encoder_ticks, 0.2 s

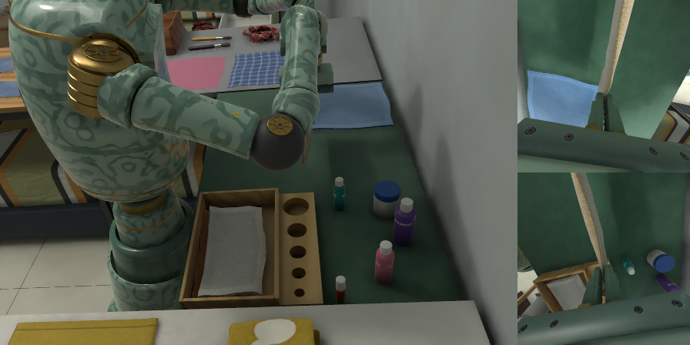R joints 78 28 -69 109 127 -135 45, 445 -99 966, 0 0 -100, 99 -15 0, 6. L joints 77 24 -66 101 126 -138 24, 472 97 962, -1 0 -100, -99 16 1, 4. Torso joints 310. Base. Camera 303 -972 1537, 2 78 -63, 99 -10 -10
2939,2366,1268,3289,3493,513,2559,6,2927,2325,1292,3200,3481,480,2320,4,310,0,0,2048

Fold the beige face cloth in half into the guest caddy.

2940,2366,1267,3289,3493,512,2560,7,2926,2327,1293,3202,3480,480,2320,1,310,-21,-15,2050
